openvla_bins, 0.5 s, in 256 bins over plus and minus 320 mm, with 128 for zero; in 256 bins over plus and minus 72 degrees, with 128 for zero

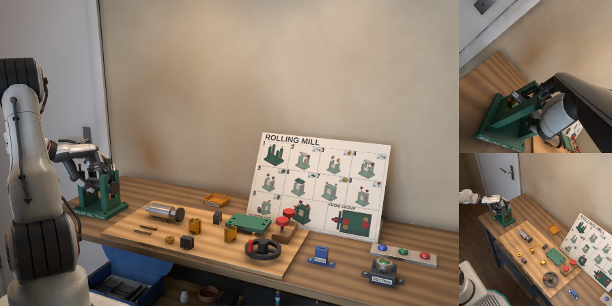R -448 105 1457, 48 82 31, 50 -55 67, 37, tips 21 39 176, 33 95 177, 9 99 178, -14 61 80, -31 59 72. Base. Camera 609, 0 -96 -28

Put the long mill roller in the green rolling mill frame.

128 139 131 128 128 128 40 128 126 129 128 129 128 128 129 129 128 128 128 128 128 128 128 128 128
